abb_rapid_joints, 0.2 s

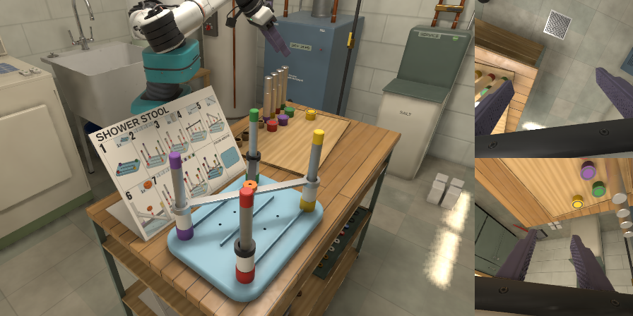R joints 97 63 -75 124 83 -74 35, 495 -183 346, 55 30 -78, -48 88 0, 53. L joints -30 129 42 103 123 -86 36, 420 308 341, 0 0 -100, 0 100 0, 128. Torso joints 392. Base. Camera 504 -1269 618, -12 82 -55, 99 15 0
T_ROB_R: MoveAbsJ [97.5,62.7,-75.3,123.6,83.1,-73.7,35.1], vmax, fine, tool0;
T_ROB_R: g_MoveTo 53.0;
T_ROB_L: MoveAbsJ [-30.4,129.5,41.6,103.4,123.3,-86.2,36.3], vmax, fine, tool0;
T_ROB_L: g_MoveTo 128.0;
Set_torso [392.1];
Set_base [0.0,0.0,0.0];

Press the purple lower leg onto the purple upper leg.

T_ROB_R: MoveAbsJ [92.5,65.0,-75.9,125.6,85.1,-68.1,25.3], vmax, fine, tool0;
Set_base [0.0,0.1,0.0];
